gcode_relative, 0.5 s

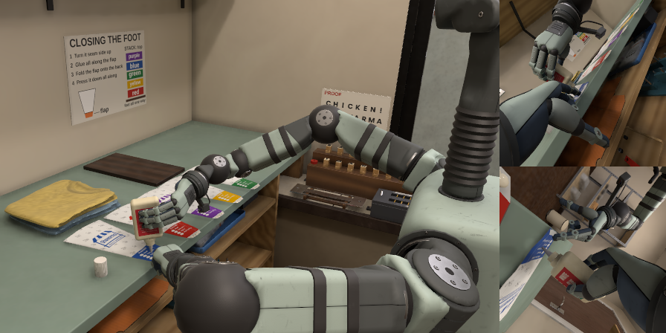R 624 85 880, 72 63 -30, -66 75 2, 23, tips 12 18 105, 18 54 106, 3 53 106, -11 53 102. L 554 114 783, 43 -26 -86, -73 46 -51, 61, tips 12 10 103, 13 -90 103, 5 -37 63, -9 -34 55. Base. Camera 77 784 1331, 39 -85 -35, -90 -43 4

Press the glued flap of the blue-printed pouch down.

T1 G91 G1 X0.4 Y-0.3 Z0.8 A0.0 B0.0 C0.0 S8.1
T2 G91 G1 X-5.2 Y-0.2 Z18.4 A0.0 B0.0 C0.0 S60.8
